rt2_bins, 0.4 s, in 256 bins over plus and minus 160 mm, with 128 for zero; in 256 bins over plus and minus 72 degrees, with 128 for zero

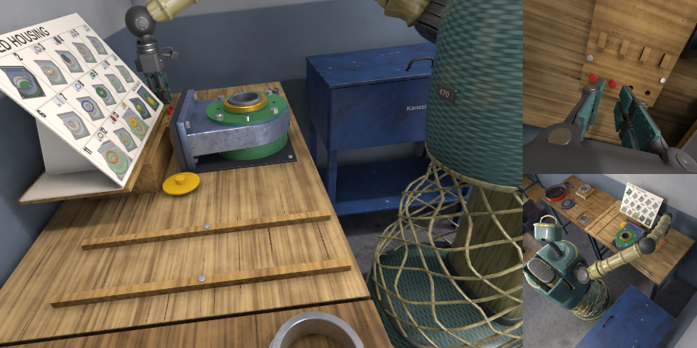R 882 -460 927, 0 0 -100, 8 100 0, 27. Base. Camera 686 601 1266, -8 -83 -55, -98 16 -9

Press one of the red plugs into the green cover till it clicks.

0 129 128 127 128 128 128 193 128 128 128
